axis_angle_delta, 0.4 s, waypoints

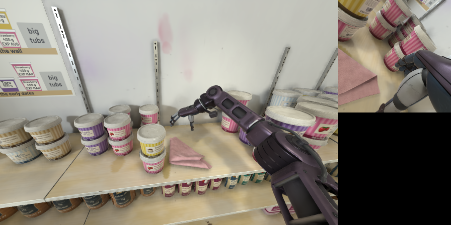R 602 8 1403, 8 18 -98, 1 98 18, 81, tips 12 -10 103, 17 89 104, 4 90 105, -11 90 103, -23 85 87. Base. Head 7 25. Camera 144 10 1688, 90 12 -42, 13 -99 0

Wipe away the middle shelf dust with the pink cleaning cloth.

position: -1.8 -0.1 1.0; rotation: -0.25 0.18 -0.95 6.7; thumb: 0.0 0.0 0.0; index: 0.0 0.0 0.0; middle: 0.0 0.0 0.0; ring: 0.0 0.0 0.0; little: -0.1 0.2 -0.2
base: 0.0 0.0 0.0
